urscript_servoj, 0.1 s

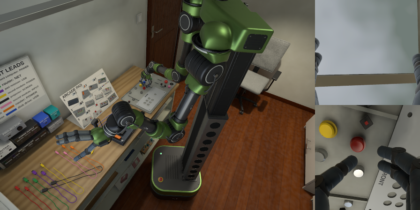R joints 54 -4 79 35 -50 120, 348 -504 64, 0 1 -100, -98 19 0, 28, tips 0 -23 146, 12 22 147, -12 22 147. L joints 29 9 132 0 -98 0, 565 487 565, 87 48 -13, -11 -6 -99, 126, tips 0 75 145, 12 -74 147, -12 -74 147. Torso joints 825. Base. Camera 277 833 1184, -3 -70 -72, -100 -3 7
servoj([0.9421, -0.0634, 1.3803, 0.6146, -0.8733, 2.1012]) # right
rq_move(199) # right
set_thumb([0.000, -0.023, 0.146]) # right
set_index([0.012, 0.022, 0.147]) # right
set_middle([-0.012, 0.022, 0.147]) # right
servoj([0.5048, 0.1495, 2.3089, 0.0023, -1.7100, -0.0046]) # left
rq_move(0) # left
set_thumb([0.000, 0.075, 0.145]) # left
set_index([0.012, -0.074, 0.147]) # left
set_middle([-0.012, -0.074, 0.147]) # left
set_torso([0.825])
set_base([0.000, 0.000, 0.0000])

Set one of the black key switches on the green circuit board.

servoj([0.9762, -0.0306, 1.3387, 0.5104, -0.7482, 2.3198]) # right
set_middle([-0.012, 0.021, 0.146]) # right
set_base([0.000, 0.000, -0.0005])
